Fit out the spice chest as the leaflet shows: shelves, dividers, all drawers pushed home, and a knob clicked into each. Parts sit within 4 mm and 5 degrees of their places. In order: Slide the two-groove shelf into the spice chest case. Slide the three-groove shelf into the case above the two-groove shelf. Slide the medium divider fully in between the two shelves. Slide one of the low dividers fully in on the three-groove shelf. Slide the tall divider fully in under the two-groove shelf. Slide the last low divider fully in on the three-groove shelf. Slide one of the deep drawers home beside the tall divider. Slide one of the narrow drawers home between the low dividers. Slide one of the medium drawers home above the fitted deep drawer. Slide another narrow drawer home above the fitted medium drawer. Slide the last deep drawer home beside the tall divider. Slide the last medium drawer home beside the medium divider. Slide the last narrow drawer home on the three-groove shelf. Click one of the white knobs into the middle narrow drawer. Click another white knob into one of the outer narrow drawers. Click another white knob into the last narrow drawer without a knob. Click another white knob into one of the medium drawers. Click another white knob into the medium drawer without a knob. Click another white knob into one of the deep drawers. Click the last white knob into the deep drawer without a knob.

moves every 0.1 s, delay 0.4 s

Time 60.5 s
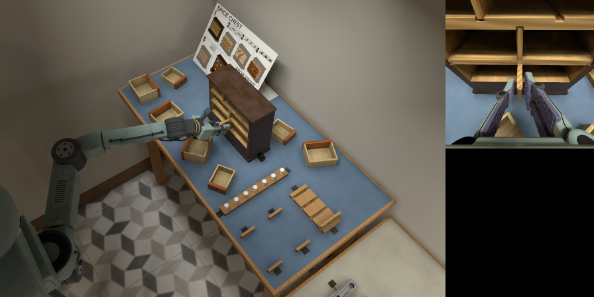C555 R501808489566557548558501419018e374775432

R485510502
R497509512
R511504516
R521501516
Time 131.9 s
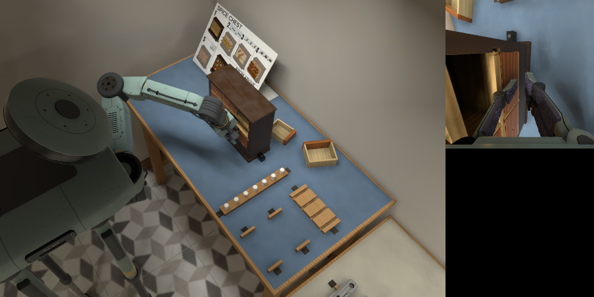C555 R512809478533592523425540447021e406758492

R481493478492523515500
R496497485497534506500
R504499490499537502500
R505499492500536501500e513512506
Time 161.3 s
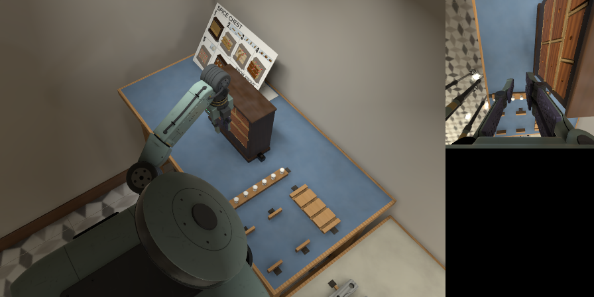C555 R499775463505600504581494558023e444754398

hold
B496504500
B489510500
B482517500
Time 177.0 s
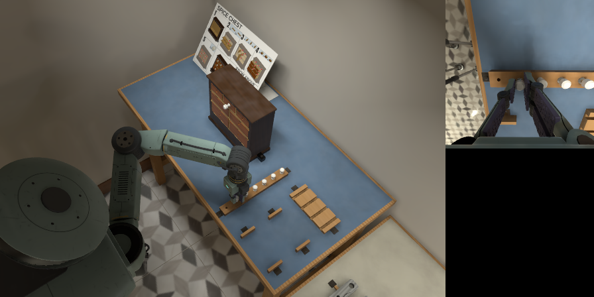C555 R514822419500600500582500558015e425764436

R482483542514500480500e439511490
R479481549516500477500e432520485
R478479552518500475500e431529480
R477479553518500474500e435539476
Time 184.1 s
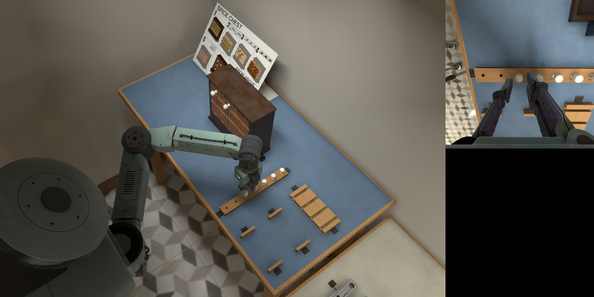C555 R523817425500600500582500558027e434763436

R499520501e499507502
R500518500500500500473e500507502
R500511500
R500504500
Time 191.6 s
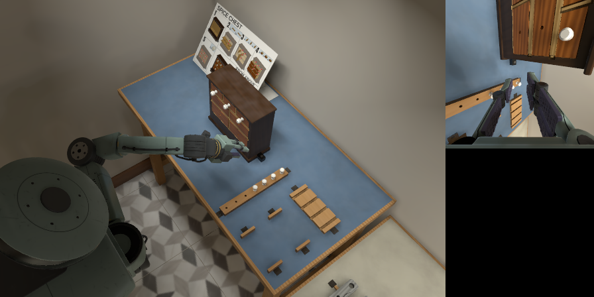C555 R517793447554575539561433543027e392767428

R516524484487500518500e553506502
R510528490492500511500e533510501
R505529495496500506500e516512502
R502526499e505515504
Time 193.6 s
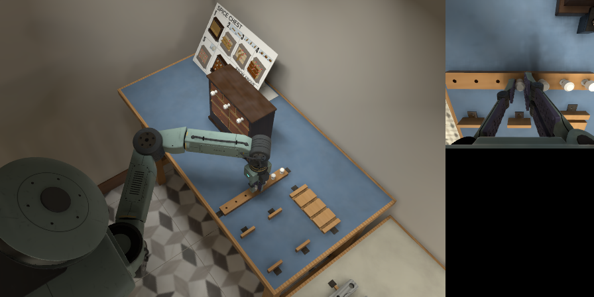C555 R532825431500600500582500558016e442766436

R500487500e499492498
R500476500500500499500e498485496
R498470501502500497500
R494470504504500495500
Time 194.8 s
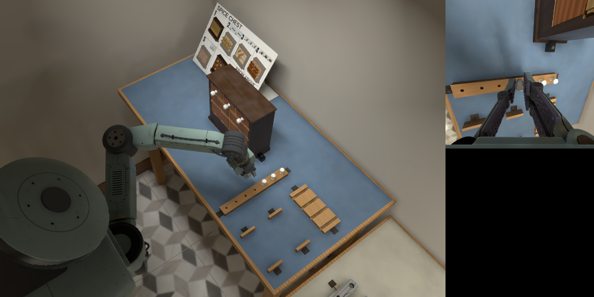C555 R523809438529593521576464554015e420759434

R466489550517500477500e445558466
R467489550516500478500
R466489551516500478500
R466489550515500479500
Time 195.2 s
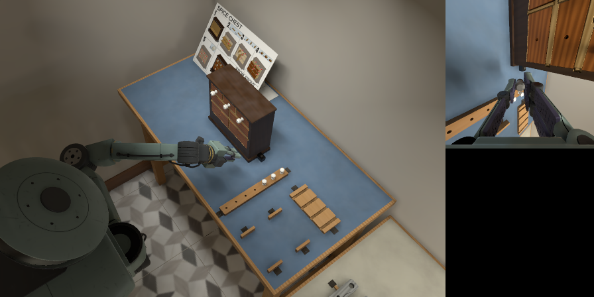C555 R510803451559569542556428540015e384772425

R470490544513500481500
R474491539512499483500
R483494535510499487500
R493498530506500491500
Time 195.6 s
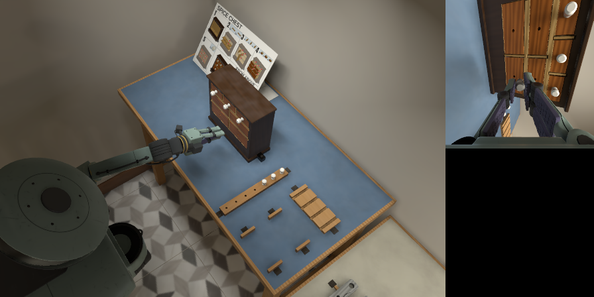C555 R494798475578530555524405517015e365797411

R503501527503500495500
R507502522
R506501513
hold
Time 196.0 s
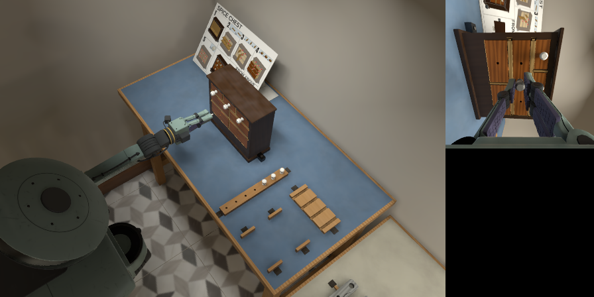C555 R485794491582503557503400502015e362808404

R500500500
hold
hold
hold
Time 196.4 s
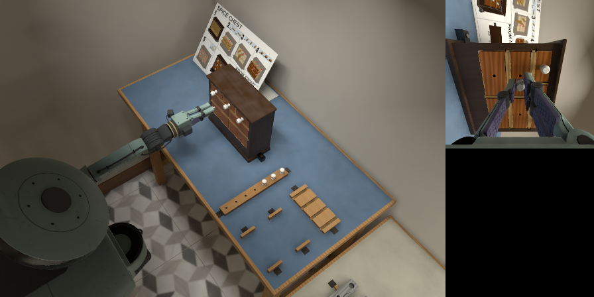C555 R487795498582500557500400500015e366806409

hold
R502500502
R507499505
R509499506
R509500506
R507501505
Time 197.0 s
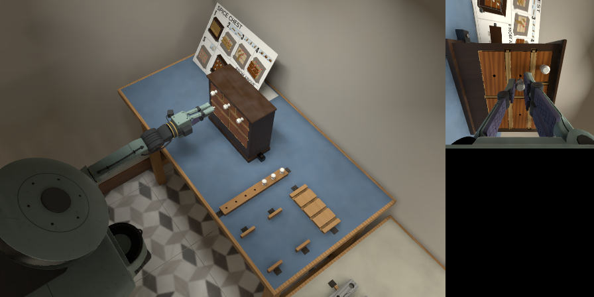C555 R487795498582500558500400500015e366807409

R507500504
R506500504
R505500505
R506500505
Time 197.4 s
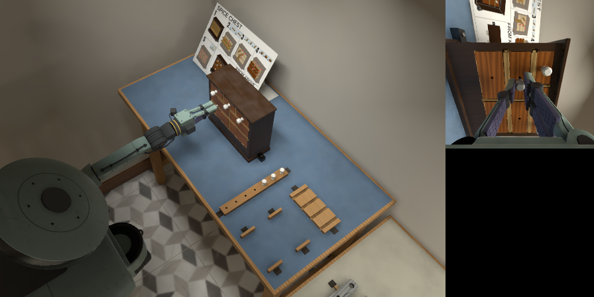C555 R490795501582500558500400500015e369807411

R506500504
R503500502
hold
R502500502
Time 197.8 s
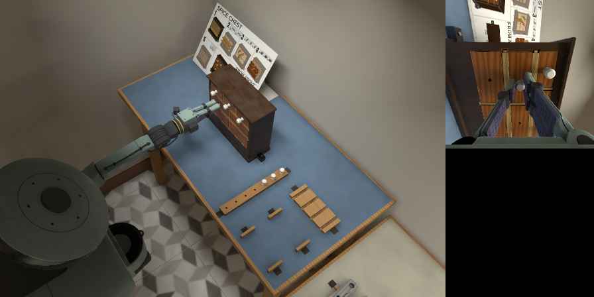C555 R493795502582500558500400500015e371808414

hold
hold
R500500500
hold
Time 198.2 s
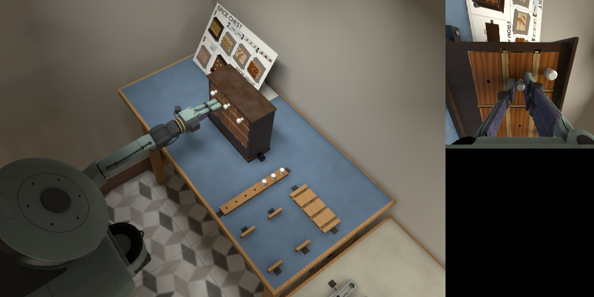C555 R494795503582500558500400500015e372809414

hold
hold
R501501500500500500512
hold
hold
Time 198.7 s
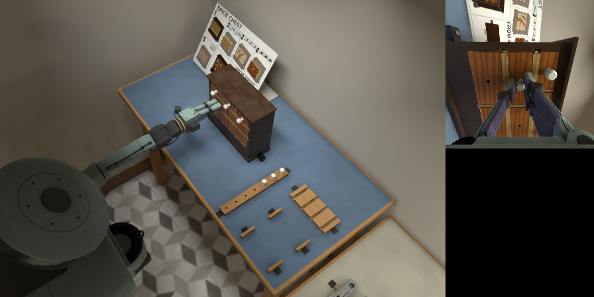C555 R494795503582500558500400500015e372809414

hold
R496499497
R487499491
R481500483499500501500
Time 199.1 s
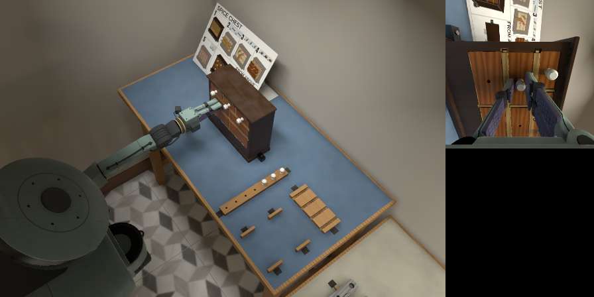C555 R494795503582500558500400500025e372809414

R484502474497500504500
R496504466495500508500
R514507459491500513500
R527509454488501517500
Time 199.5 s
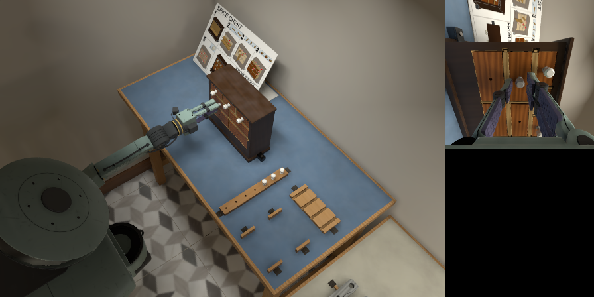C555 R491795501582500558500400500027e370809412

R532509451487501519500
R532509450487500519500
R533510449486500519500
R532510451486500520500
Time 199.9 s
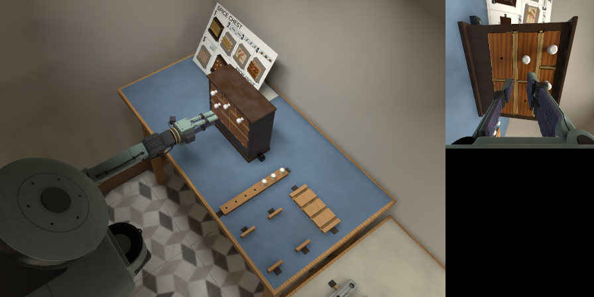C555 R491797485580517557514401510027e365807407

R534509451485500521500e545441532
R536509455484500523500
R539508464482500526500
R542507470479500528500
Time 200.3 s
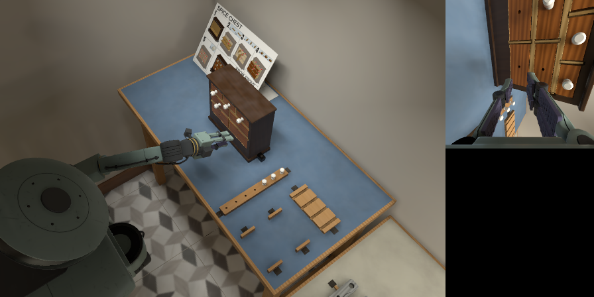C555 R505801464571549550540413528027e372792418

R542505478479500529500
R539504483480501528500
R534503486482501524500e583488499
R528505489485500520500
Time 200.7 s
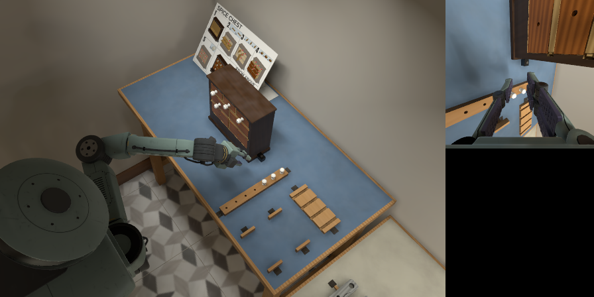C555 R521805447547581535566441547027e397768431

R520512492490500514500
R512522495494500509500
R505526499
R502522500e502508502
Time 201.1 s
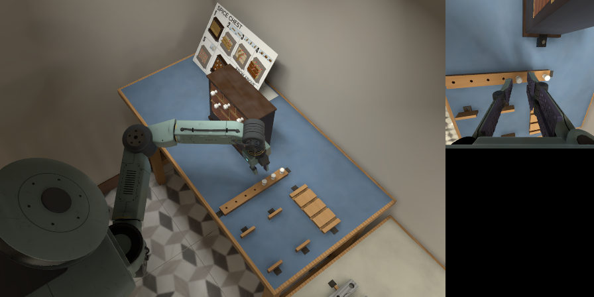C555 R536806440512599508581486557027e436759434

R500512500500499500500
hold
hold
R500507501
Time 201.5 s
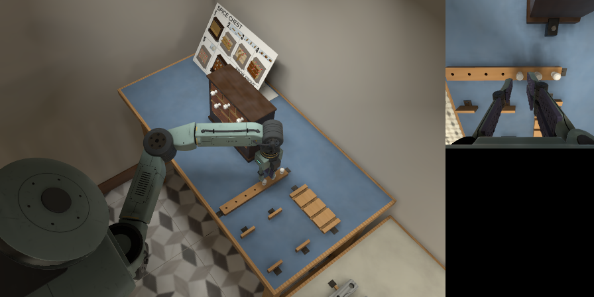C555 R541815438500600500582500557027e451763433

R500515501
R500520501
R500519500500500499473
R500512500
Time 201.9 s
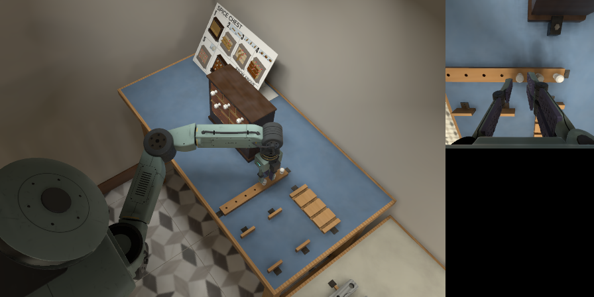C555 R541817438500600500582500558027e451763433

R500504500
hold
hold
hold
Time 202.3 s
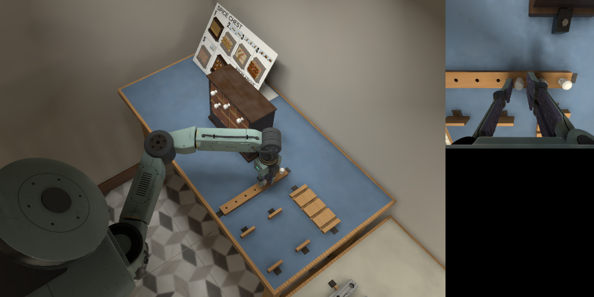C555 R541825438500600500582500558024e450767435

R500498500
R500487500e501491498
R500476500e500484496
R497470501502500498500
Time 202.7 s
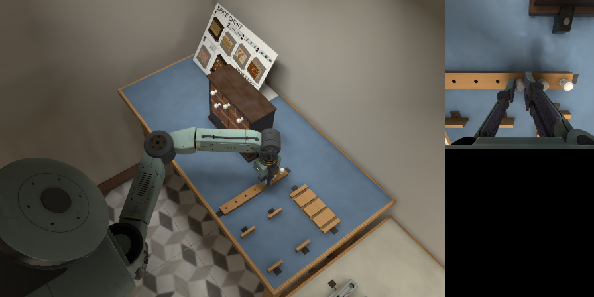C555 R541825438501600500582499558016e450768435

R492471502504500495500
R483479504507500490500
R473486506511500484500
R464489509515500478500
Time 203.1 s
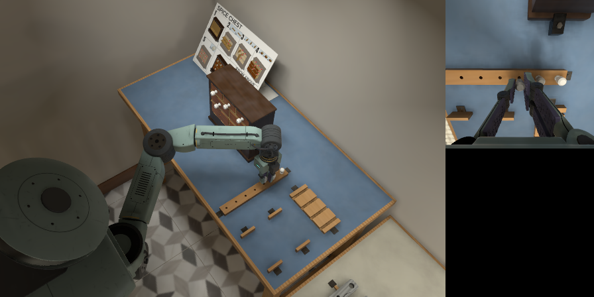C555 R541819438501600501582499558015e450765434

R458488511518500474500e407504493
R458487513520501472500e404514484
R461486515520501471500e409528477
R467485521521500470500
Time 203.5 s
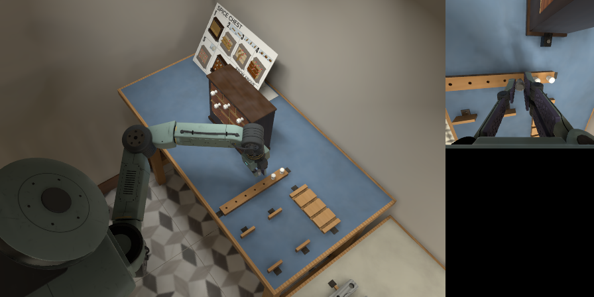C555 R532810440519597514579476556015e435760435

R474484527521500471500
R478485530521500471500
R481485531520500471500
R483486529519500473500
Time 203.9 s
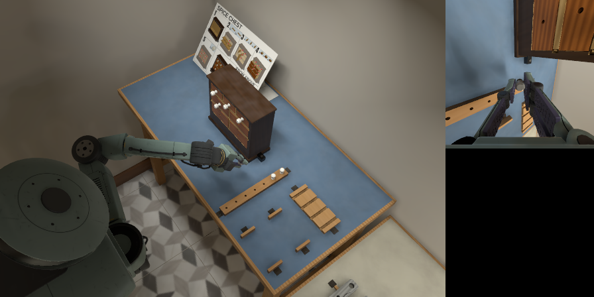C555 R515804446556572540559431542015e395766429

R486489525516500478500
R491494524512499483500
R498499524508499489500
R505502524505499494500
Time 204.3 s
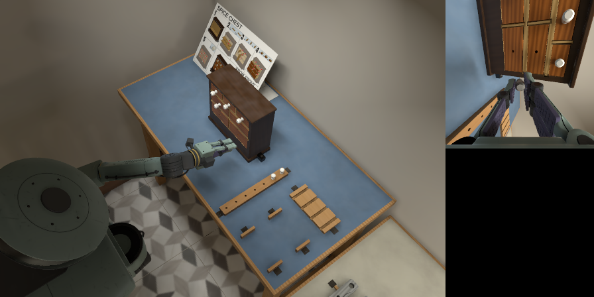C555 R506797458579528555523404517015e371795417

R509503521
R507503514500500499500
hold
hold
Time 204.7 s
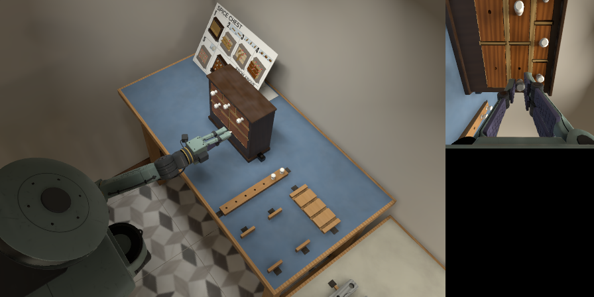C555 R503794469582501558501400501015e370821407

hold
hold
hold
hold
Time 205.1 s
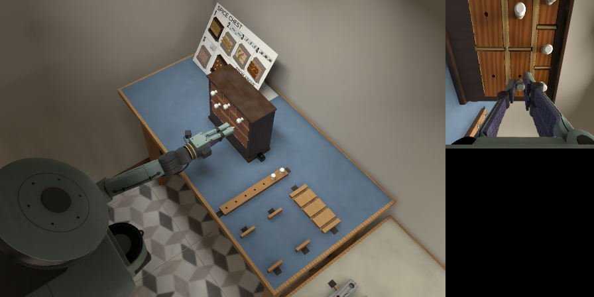C555 R505795473582499558500400500015e374823409

R502500502
R505500505
R507500506
R507500505
R507500505
R507500505
R506500504
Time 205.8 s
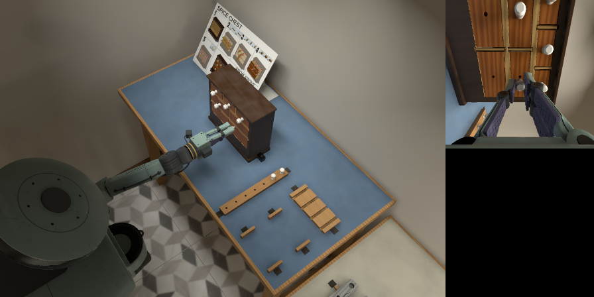C555 R506795474582500558500400500015e375823410

R506500504
R506500504
R505500504
R504500503
